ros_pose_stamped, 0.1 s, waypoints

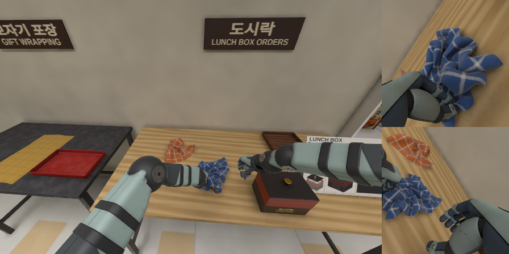R 553 -202 186, 0 0 -100, 98 18 0, 36, tips 12 15 104, 18 64 105, 3 64 105, -11 64 102. L 593 -35 14, -1 0 -100, -98 20 1, 0, tips 12 -30 106, 17 -42 105, 3 -40 106, -11 -39 102. Base. Camera 144 4 695, 83 6 -56, 7 -100 0
right_pose: {position: {x: 0.5528, y: -0.2021, z: 0.1861}, orientation: {x: 0.639, y: 0.769, z: 0.002, w: 0.000}}
right_gripper: {position: 0.0358}
right_thumb: {thumb_x: 0.0124, thumb_y: 0.0154, thumb_z: 0.1045}
right_index: {index_x: 0.0178, index_y: 0.0636, index_z: 0.1053}
right_middle: {middle_x: 0.0029, middle_y: 0.0641, middle_z: 0.1051}
right_ring: {ring_x: -0.0109, ring_y: 0.0637, ring_z: 0.1023}
left_pose: {position: {x: 0.5934, y: -0.0349, z: 0.0136}, orientation: {x: 0.631, y: -0.776, z: -0.002, w: 0.003}}
left_gripper: {position: 0.0000}
left_thumb: {thumb_x: 0.0120, thumb_y: -0.0299, thumb_z: 0.1055}
left_index: {index_x: 0.0170, index_y: -0.0415, index_z: 0.1053}
left_middle: {middle_x: 0.0027, middle_y: -0.0397, middle_z: 0.1060}
left_ring: {ring_x: -0.0107, ring_y: -0.0386, ring_z: 0.1024}
base: {forward: 0.0000, left: 0.0000, turn_left: 0.000}

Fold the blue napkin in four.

right_pose: {position: {x: 0.5521, y: -0.1921, z: 0.1811}, orientation: {x: 0.642, y: 0.766, z: 0.001, w: 0.000}}
right_gripper: {position: 0.0360}
right_thumb: {thumb_x: 0.0126, thumb_y: 0.0152, thumb_z: 0.1045}
right_index: {index_x: 0.0178, index_y: 0.0637, index_z: 0.1053}
left_pose: {position: {x: 0.5933, y: -0.0348, z: 0.0196}, orientation: {x: 0.631, y: -0.776, z: 0.000, w: 0.002}}
left_thumb: {thumb_x: 0.0146, thumb_y: -0.0484, thumb_z: 0.0987}
left_index: {index_x: 0.0163, index_y: -0.0316, index_z: 0.1014}
left_middle: {middle_x: 0.0036, middle_y: -0.0343, middle_z: 0.1033}
left_ring: {ring_x: -0.0107, ring_y: -0.0395, ring_z: 0.1024}
base: {forward: -0.0001, left: 0.0000, turn_left: 0.000}
